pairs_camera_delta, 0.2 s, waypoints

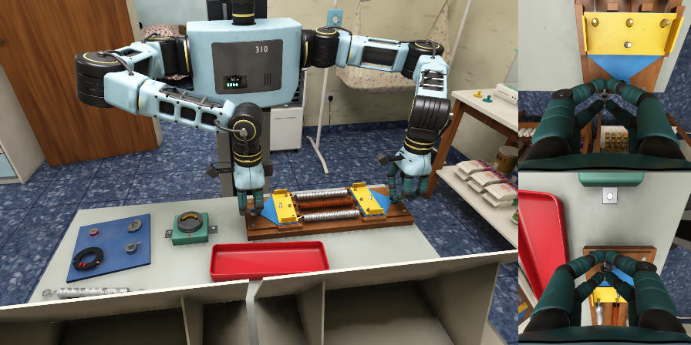R -22 84 737, 1 83 56, -13 -56 82, 0, tips 19 -7 130, 19 7 130, -19 8 131, -19 -8 131. L 358 56 772, 1 82 57, -13 -56 82, 0, tips 19 9 129, 19 -6 129, -19 -8 131, -19 8 131. Base. Camera 535, -1 -83 -56

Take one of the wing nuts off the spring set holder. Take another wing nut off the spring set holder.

R: position x=-1 y=+16 z=+10 rotation rx=+0.0 ry=+0.3 rz=+0.4 thumb thumb_x=-1 thumb_y=+1 thumb_z=-1 index index_x=+0 index_y=-3 index_z=-1 middle middle_x=+0 middle_y=-7 middle_z=-2 ring ring_x=+0 ring_y=+6 ring_z=-2 | L: position x=+2 y=+15 z=+10 rotation rx=-0.1 ry=+0.6 rz=+0.1 thumb thumb_x=+0 thumb_y=-11 thumb_z=-5 index index_x=+0 index_y=+16 index_z=-9 middle middle_x=+0 middle_y=+20 middle_z=-11 ring ring_x=+0 ring_y=-20 ring_z=-11 | base forward=+0 left=+0 turn_left=+0.0
